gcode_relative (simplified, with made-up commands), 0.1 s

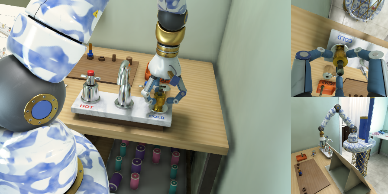R 443 -196 925, 0 0 -100, 20 98 0, 38, tips 0 -27 132, 24 13 133, -23 13 132. Base. Camera -282 -191 1372, 85 4 -52, 11 -99 10

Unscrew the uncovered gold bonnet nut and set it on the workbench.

G91 G1 X0.3 Y-0.4 Z0.6 A0.2 B0.0 C-10.8 S38.6
M100 (thumb) 0.0 -1.4 0.9
M100 (index) -0.2 1.0 0.1
M100 (middle) 0.2 1.2 1.0
